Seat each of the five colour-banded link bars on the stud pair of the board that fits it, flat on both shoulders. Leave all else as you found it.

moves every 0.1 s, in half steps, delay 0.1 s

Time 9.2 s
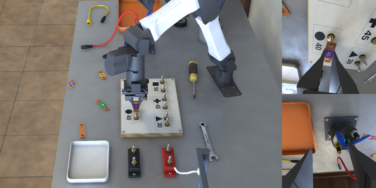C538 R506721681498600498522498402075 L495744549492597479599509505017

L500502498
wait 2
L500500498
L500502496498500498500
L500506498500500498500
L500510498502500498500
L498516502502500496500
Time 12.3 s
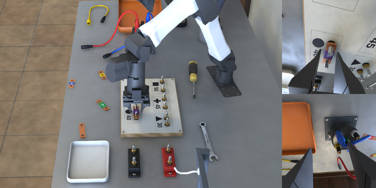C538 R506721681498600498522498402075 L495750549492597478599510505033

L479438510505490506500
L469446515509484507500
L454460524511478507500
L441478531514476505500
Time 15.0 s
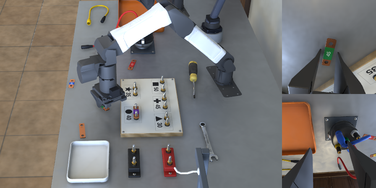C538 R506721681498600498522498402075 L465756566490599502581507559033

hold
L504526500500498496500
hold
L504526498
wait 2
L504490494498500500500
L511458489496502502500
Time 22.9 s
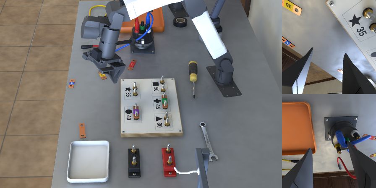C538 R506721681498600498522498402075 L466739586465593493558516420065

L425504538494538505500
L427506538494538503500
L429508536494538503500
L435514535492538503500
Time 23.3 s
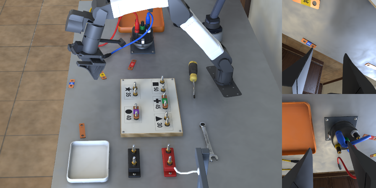C538 R506721681498600498522498402075 L451738593458591498535514407065

L443524535492538501500
L453544530492536501500
L464562525494532499500
L476566520494528499500
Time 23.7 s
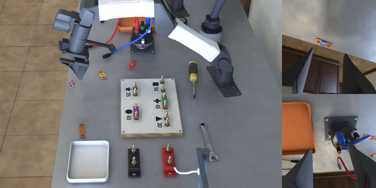C538 R506721681498600498522498402075 L439742598453588503511509401065

L477554516496524504500
L481536512497518506500
L483528509498512504500
L491522507
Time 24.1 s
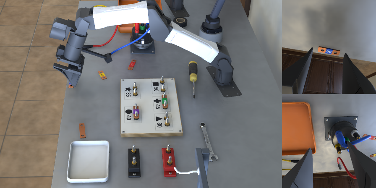C538 R506721681498600498522498402075 L435751600453588507498506400065

L496518506500504500500
hold
hold
L490514495498500500500
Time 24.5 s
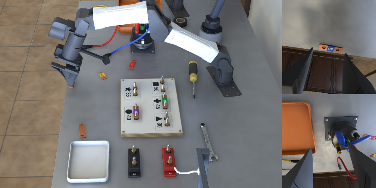C538 R506721681498600498522498402075 L434752600452587507496506400065

L481512486498498504500
L484510495500500504500
L496506502
L502520502
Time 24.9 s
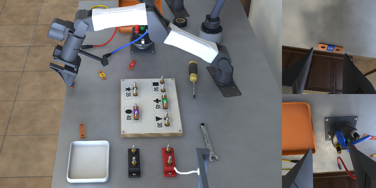C538 R506721681498600498522498402075 L432752600450586506497505400065

L506532499500500498500
L504520498
hold
hold
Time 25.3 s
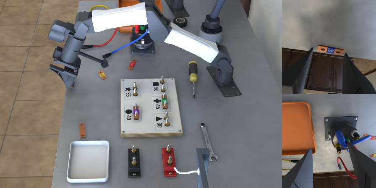C538 R506721681498600498522498402075 L432754600449586506497505400065

L506530501500500496500
L506538501
L506540501
L506540501501500494500
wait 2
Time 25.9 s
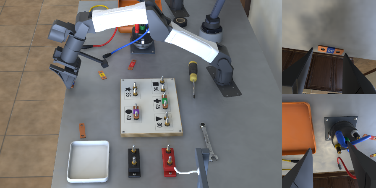C538 R506721681498600498522498402075 L432754600449586507496505400065

L506538499499500494460
L506538501499500494460
L508540499501500492460
L508540499501500492490
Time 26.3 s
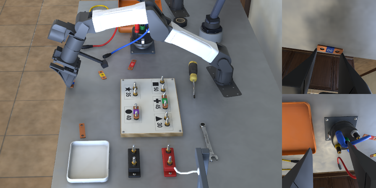C538 R506721681498600498522498402075 L432754600449586506496505400049

L508540503499502492490
L508540499499500492490
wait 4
L509510493
L513480483499498494500
L526450476498494496500
L543434470500490498500
L545420468
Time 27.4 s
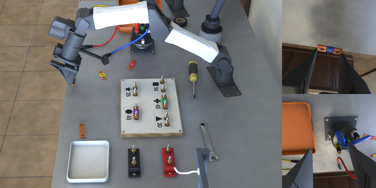C538 R506721681498600498522498402075 L435749597451587505498505400049

L533416469499492508500
L516436479
hold
hold
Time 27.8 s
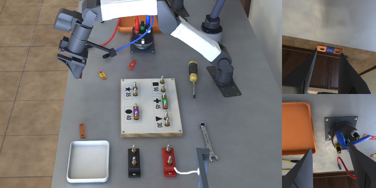C538 R506721681498600498522498402075 L441739593451587504502505400049

hold
L520490482
L541486465
L565484449498500502500
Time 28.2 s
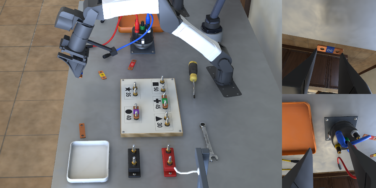C538 R506721681498600498522498402075 L443738592450587503502505400049

L573482442
L582484439497502506500
L588486437497502506500
L592492436496500504500
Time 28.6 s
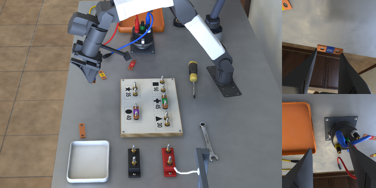C538 R506721681498600498522498402075 L460738579452587502502504400049

L596496436
L596500436
L594498436498502504500
L594498436
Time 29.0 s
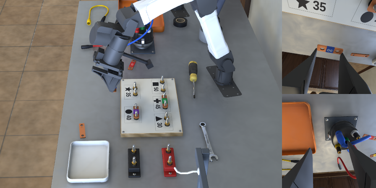C538 R506721681498600498522498402075 L477738567452588501503503400049

L596496438496500504500
L598496436
L594494436496500506500
L592494438496498506500
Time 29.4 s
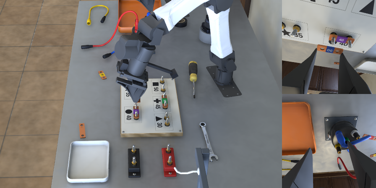C538 R506721681498600498522498402075 L496738554452588499503501400049

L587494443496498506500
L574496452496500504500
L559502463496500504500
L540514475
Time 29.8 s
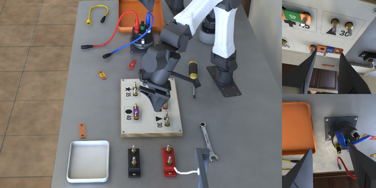C538 R506721681498600498522498402075 L513738541450586496503498400049

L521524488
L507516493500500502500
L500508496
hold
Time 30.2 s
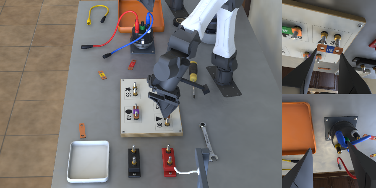C538 R506721681498600498522498402075 L518741538449586495504497400049

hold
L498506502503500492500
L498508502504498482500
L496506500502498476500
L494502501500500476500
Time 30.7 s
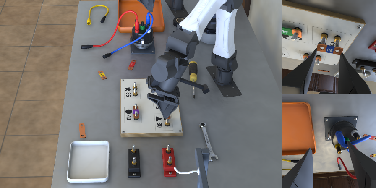C538 R506721681498600498522498402075 L519742538454589496505498400049

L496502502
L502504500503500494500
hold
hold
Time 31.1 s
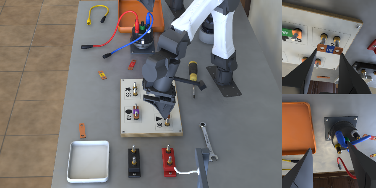C538 R506721681498600498522498402075 L518743538464593496505497400049

hold
L500502498500502498500
L500504496
L500506496500502498500
L498510500502502498500
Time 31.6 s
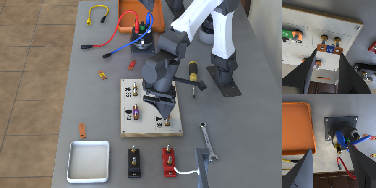C538 R506721681498600498522498402075 L518744538464593496503497400049

L500512498504500496500
L500514498504500496500
L500510500
hold
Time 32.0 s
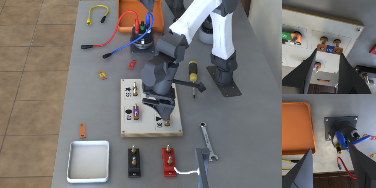C538 R506721681498600498522498402075 L519746538466594498504499400049

L500506502
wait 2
L500508500498498500500
L498514502496498502500
L500524502
L502526500500498500500
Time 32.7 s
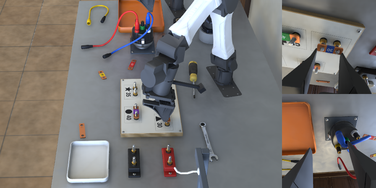C538 R506721681498600498522498402075 L518748538465594497504498400049

L502518500
hold
hold
L502510502500500498516
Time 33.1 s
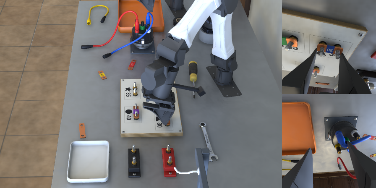C538 R506721681498600498522498402075 L518750538465594496505498400049

hold
hold
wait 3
L498476502498504500500
L492448505496508500468
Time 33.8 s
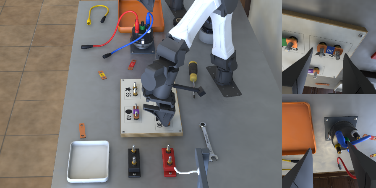C538 R506721681498600498522498402075 L518750538465594496504498400065

L481432516494514499500
L468436527494520499500
L458456549494524497500
L448476564496528496500
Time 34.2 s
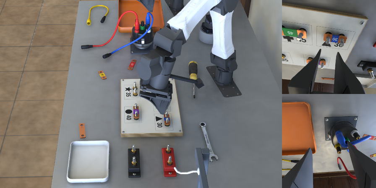C538 R506721681498600498522498402075 L514740543467594499494497400033

L441492577499532492500
L437500583499534492500
L435508585499534490500
L437510585499536490500
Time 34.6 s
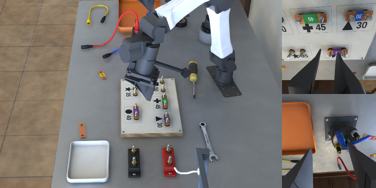C538 R506721681498600498522498402075 L502739559471595504472496404033

L437506583497536490500
L439502585497538490500
L438500587495538492500
L438500589495538492500
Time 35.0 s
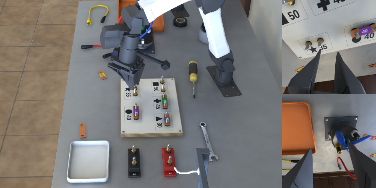C538 R506721681498600498522498402075 L491740574477597508452496412033

L440502589495540492500
L440504589495540492500
L443506585493538491500
L443506583493536491500
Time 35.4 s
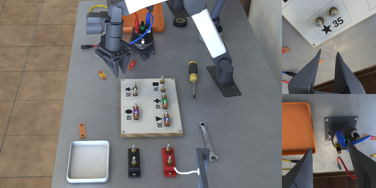C538 R506721681498600498522498402075 L479740591483598510432496427033

L450510574495534492500
L458514567495530494500
L467532555492528495500
L470546546492528495500
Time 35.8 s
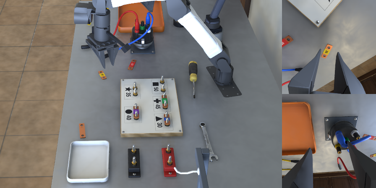C538 R506721681498600498522498402075 L467742608488599510416495446033

L479558536495526494500
L486560527495522494500
L490550517494516496500
L493538509496510498500
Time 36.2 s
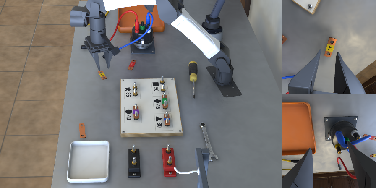C538 R506721681498600498522498402075 L464751614492599508409496459033

L497526506
hold
hold
hold
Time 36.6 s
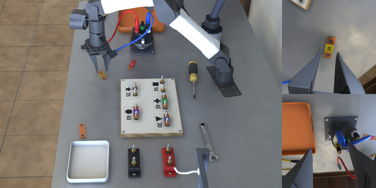C538 R506721681498600498522498402075 L462754615492599508408495462033

L503526492498498496500
L503536488498496496500
L502540496
L502534502500500498500
hold
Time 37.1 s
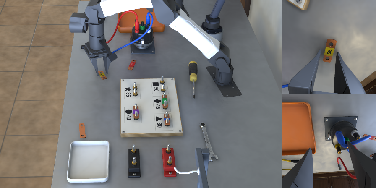C538 R506721681498600498522498402075 L462758615493599507408496461033

hold
L502522498500500498467
hold
hold
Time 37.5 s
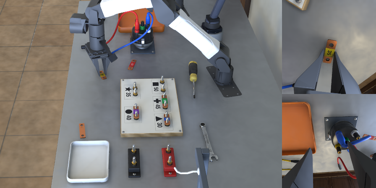C538 R506721681498600498522498402075 L462758615492599508408496461017

L502522500
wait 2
L499486494500502502500
L499454486498502504500
L512428475498506504500
L521414466499510508500
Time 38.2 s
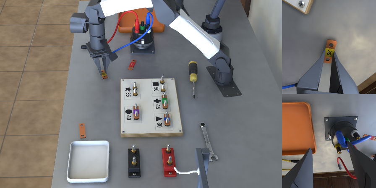C538 R506721681498600498522498402075 L464755613494600507407497462017

L527414464499510510500
L529430470499510506500
L522460482
hold
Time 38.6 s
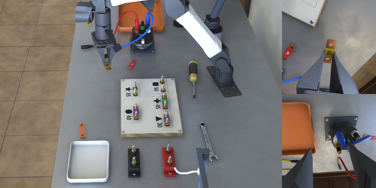C538 R506721681498600498522498402075 L469741607491599507405494469017

hold
hold
L516490481500506504500
L531486465499510506500
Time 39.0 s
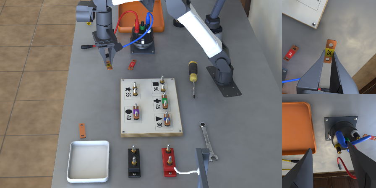C538 R506721681498600498522498402075 L469741607492599507405494470017

L553486444497516506500
L566490431496520506500
L574494428496522506500
L572496430496520504500
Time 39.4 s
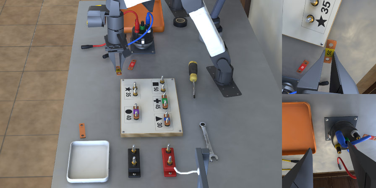C538 R506721681498600498522498402075 L482740593491599506402492483017

L561500441496518504500
L550506452496516504500
L533514469498510504500
L515516483498506504500
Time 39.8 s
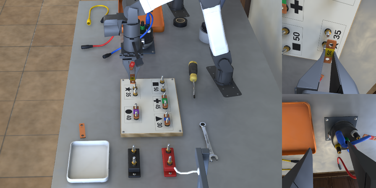C538 R506721681498600498522498402075 L492741584491599505401491493017

L505510492
hold
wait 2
L498500498498502500500
L498508498498504496500
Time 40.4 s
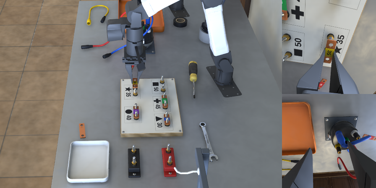C538 R506721681498600498522498402075 L494744583491599504401491495017

L498512498498502496500
L498514498500500496500
L498514498501500494500
L498516500501500494500
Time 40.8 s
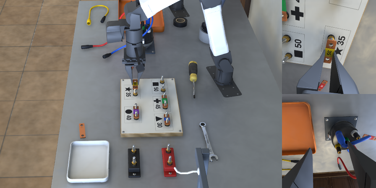C538 R506721681498600498522498402075 L494746584494600504400494496017

hold
L498506502
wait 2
L498508500501496506500
L498514500501494510500
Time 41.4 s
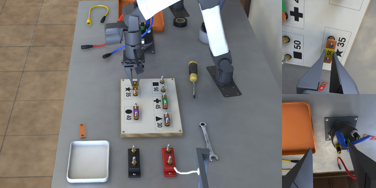C538 R506721681498600498522498402075 L494747583495600504400495496017

L500524502501498508500
L500524504500500504500
L500516504
hold
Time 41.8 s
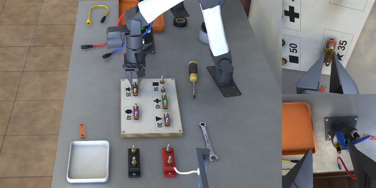C538 R506721681498600498522498402075 L494751583491600504401492494017

L500512502502500500500
hold
hold
L500512502502500500516
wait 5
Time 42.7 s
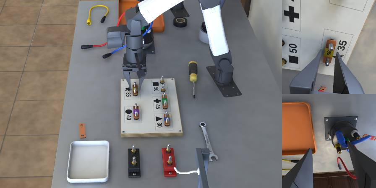C538 R506721681498600498522498402075 L494751583491600504401491494033

hold
hold
L497478508502504502500
L493450515502506504500
L487432529503508506500
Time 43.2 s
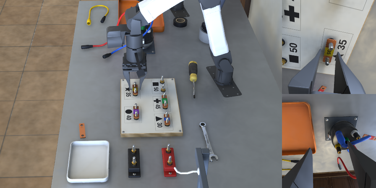C538 R506721681498600498522498402075 L494748584492600504400492495033

L486434547505510506500
L488452571507512507500
L490474591508512503500
L493492608508514499500
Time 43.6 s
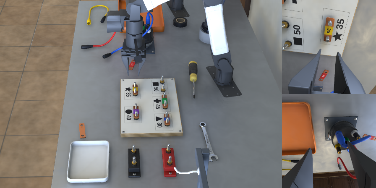C538 R506721681498600498522498402075 L492740597490599509401490502033

L492500614508516497500
L495506608508516495500
L498508594506516495500
L501522580506514495500
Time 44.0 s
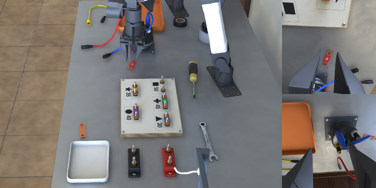C538 R506721681498600498522498402075 L491740616492599515401491511033

L502540566506512495500
L501554556504512496500
L502558544504514496500
L506552529
